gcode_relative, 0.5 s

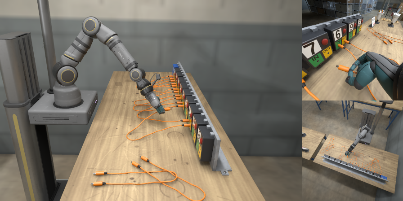R 544 -113 913, 54 26 -80, 14 -97 -22, 0, tips 15 28 90, 16 44 92, 6 37 57. Base. Camera 444 -1153 1422, 3 92 -40, 100 -3 3

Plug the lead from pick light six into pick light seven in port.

G91 G1 X43.7 Y18.5 Z-17.7 A1.2 B0.2 C-8.5 S0.5
M100 (index) 1.0 -1.2 -0.7
